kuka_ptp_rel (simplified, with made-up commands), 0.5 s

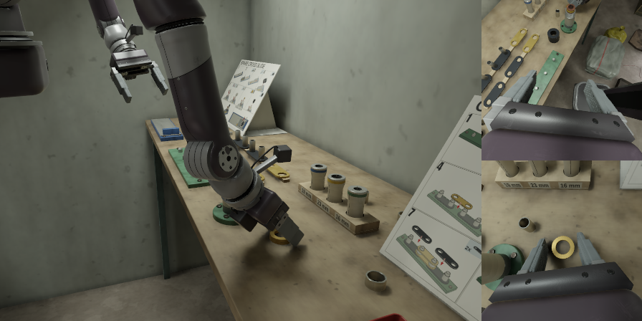R joints 51 49 71 47 121 34 16, 418 -458 19, 66 -5 -75, -8 -100 0, 58. L joints -1 23 42 100 80 43 14, 403 32 219, 7 -68 -73, -99 1 -10, 94. Torso joints 888. Base. Camera -12 -846 347, 61 72 -32, 76 -65 0

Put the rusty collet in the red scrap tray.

R: PTP_REL {A1 -0.30, A2 -23.72, A3 2.99, A4 17.87, A5 -5.02, A6 -0.40, A7 4.42}
L: PTP_REL {A1 0.00, A2 -0.08, A3 0.04, A4 0.07, A5 0.05, A6 -0.01, A7 -0.07}
